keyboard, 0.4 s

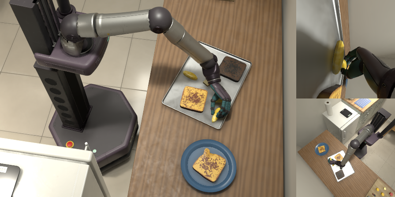R 278 1515 751, -32 62 -71, 86 -13 -50, 19, tips 15 30 124, 21 65 125, 4 64 125, -13 59 121, -27 61 109. Base. Camera 2355, -2 88 48, 100 2 0

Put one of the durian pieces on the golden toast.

> a1 r43 s10 k2 q5 x3
